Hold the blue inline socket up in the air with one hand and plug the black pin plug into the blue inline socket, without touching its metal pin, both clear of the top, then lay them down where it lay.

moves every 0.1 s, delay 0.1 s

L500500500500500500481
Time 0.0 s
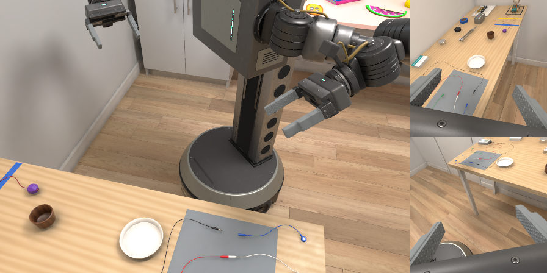C546 R436616461546549426416499446110e396615564 L535605362416547473490536593110e645598406

L499507496502500498500
L498519489504500495463
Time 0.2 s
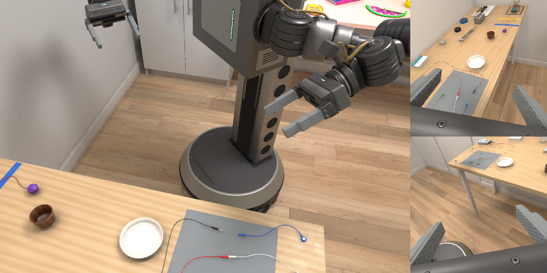C546 R436616461546549426416499446110e396615564 L535605362416547473490536593103e645598406

L497531482507501491500
L496540477509501488472
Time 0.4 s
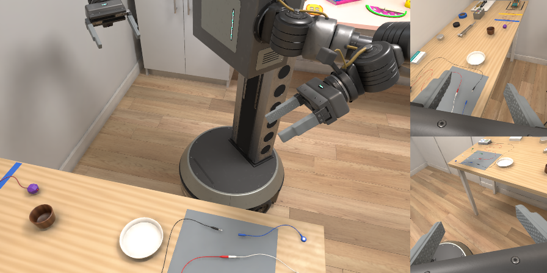C546 R436616461546549426416499447110e396615564 L534610359418552475492533594075e644597404

L496544474510501487500
L497545474510501487476
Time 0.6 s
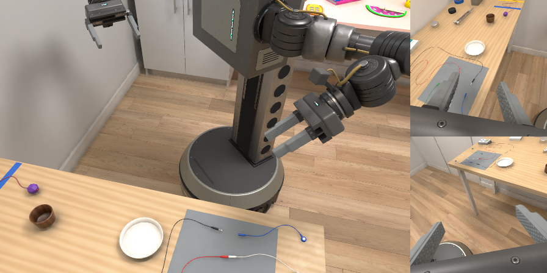C546 R436616461546549426415499447110e396615564 L534618354423560479496527596054e641595399

L497545473510501487500
L497545473510501486481
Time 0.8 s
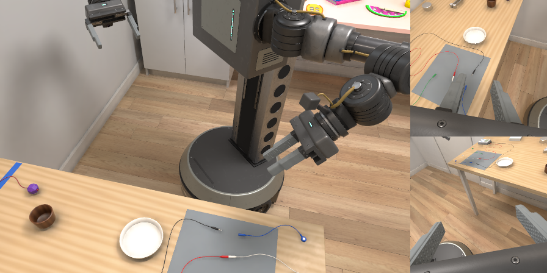C546 R436616461546549426415499447110e396615564 L533627349428568485499520598035e637593393

L497545474510501486500e467501463
L497543475510501487500
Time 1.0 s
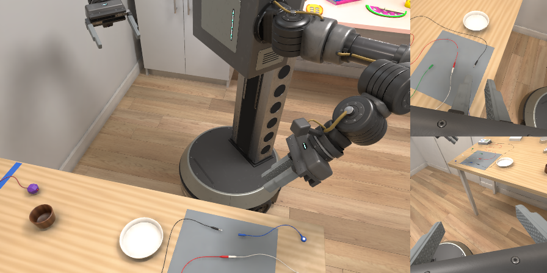C546 R436616461546549426415499447110e396615564 L532636344435575491501513599020e631591386

L497538478509501488500
L498530482507500490500
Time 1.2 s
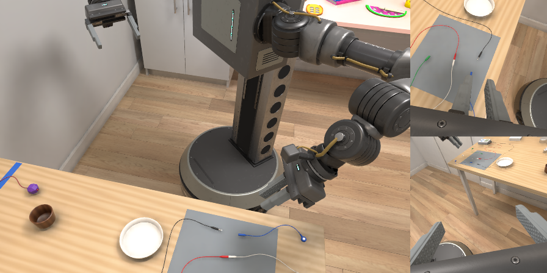C546 R436616461546549426415499447110e396615564 L532645339441581497503506600020e625592379

L499519489504500494500
L499508495
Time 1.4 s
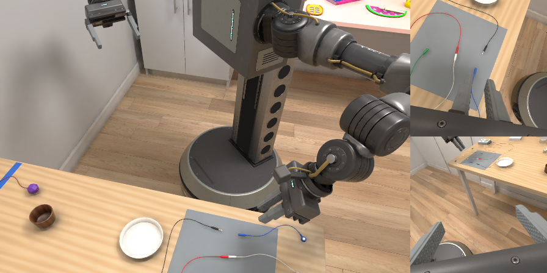C546 R436616461546549426415499447110e396615564 L531651335447584501504501600020e619593373

L500501499500500499500
L500499500
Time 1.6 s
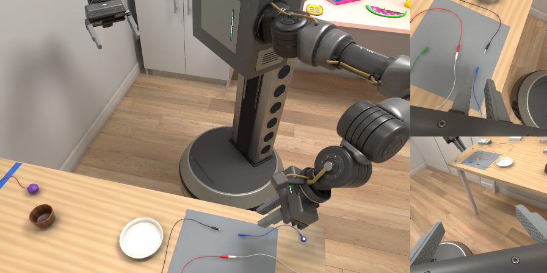C546 R436616461546549426416499447110e396615564 L531652335447585502504500600020e617594371

hold
L498503500
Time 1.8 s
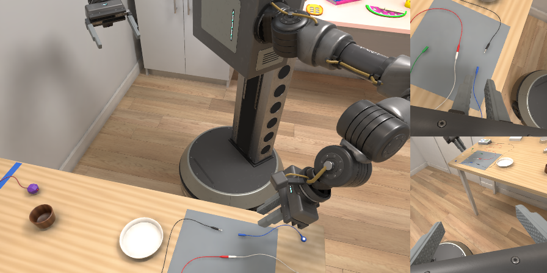C546 R436616461546549426416499446110e396615564 L531652335448585502504500600020e616594371

L492513501
L484524502500501500500
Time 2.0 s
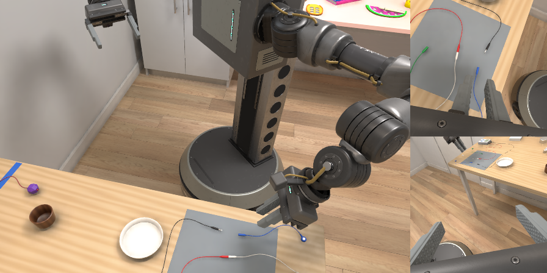C546 R436616461546549426416499446110e396615564 L531653335448585502504500600020e616594371

L479532502
L478533501500502500500
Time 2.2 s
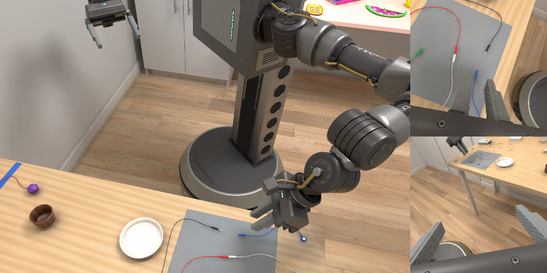C546 R436616461546549426416499447110e396615564 L527658335448585502505500600020e615595370

L481529501
L485522501
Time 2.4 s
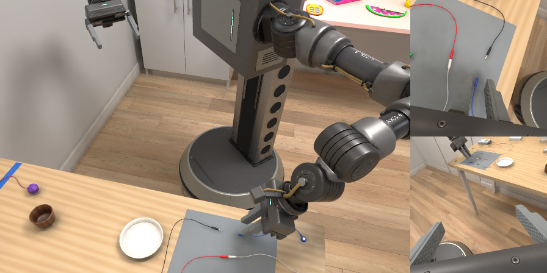C546 R436616461546549426416499447110e396615564 L523665335448585503506500600020e611596367

L492512501
hold
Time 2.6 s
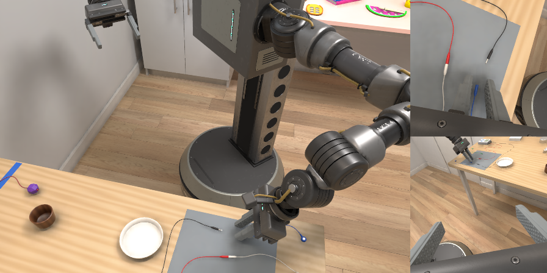C546 R436616461546549426416499447110e396615564 L520669335448585503506500600020e608598366

hold
hold
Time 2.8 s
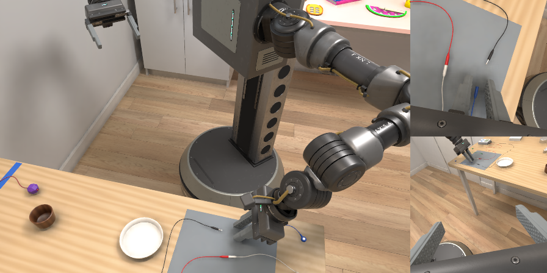C546 R436616461546549426416499446110e396615564 L520669335448585503506500600020e608598365

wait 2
L500502500500501500500
L500504500
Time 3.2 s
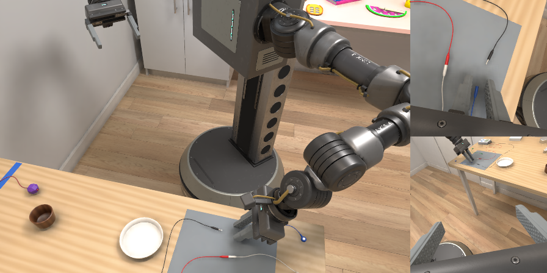C546 R436616461546549426416499446110e396615564 L520669335448585503506500600020e608598365

L500505500
L500505500
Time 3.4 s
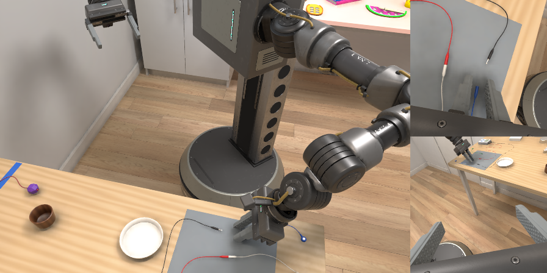C546 R436616461546549426416499446110e396615564 L520670335448585504507500600020e608598365

L500505501
L500505501
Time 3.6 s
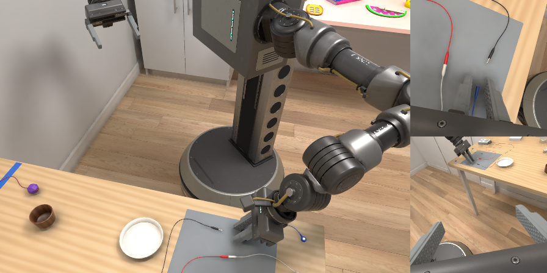C546 R436616461546549426416499446110e396615564 L520671335448585504507500600020e608599365

L500500500
hold
